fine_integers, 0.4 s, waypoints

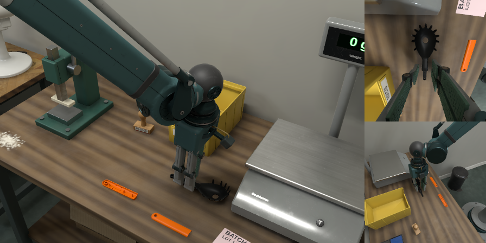R 799 289 44, -8 8 -99, -71 -71 0, 40. Camera 605 -470 825, 18 77 -61, 97 -22 0
79892,28858,4411,-28555,11864,1617,3984

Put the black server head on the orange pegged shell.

79868,28937,3036,-28565,11862,1668,4037
